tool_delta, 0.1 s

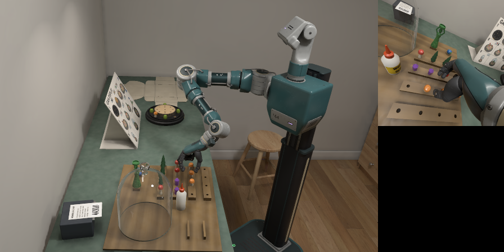R 53 870 1179, -4 98 -19, -98 0 20, 40, tips 15 19 124, 23 75 126, 7 75 126, -10 40 66, -21 39 59. Base. Camera 965, 3 49 87, 100 -6 0

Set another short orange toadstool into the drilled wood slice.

R517484517501501499501t500500500m500500500r500500500l500500500 B500500500
